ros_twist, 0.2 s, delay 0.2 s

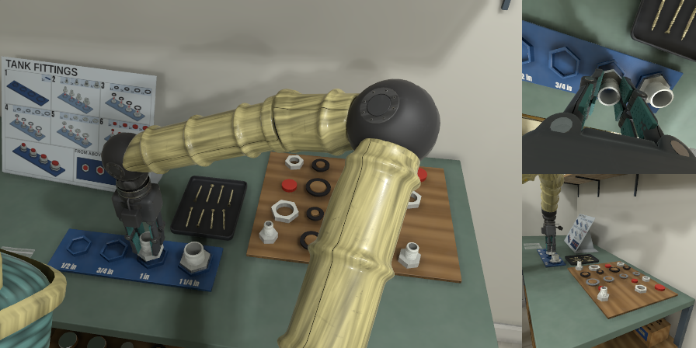R 591 77 72, 0 0 -100, -2 -100 0, 30. Base. Camera -39 -262 869, 73 11 -67, 14 -99 -1

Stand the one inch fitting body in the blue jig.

twist: {linear: {x: 0.000, y: 0.000, z: -0.002}, angular: {x: 0.00, y: 0.00, z: 0.00}}
gripper: {position: 0.026}
cmd_vel: {linear: {x: 0.000, y: 0.000}, angular: {z: 0.00}}
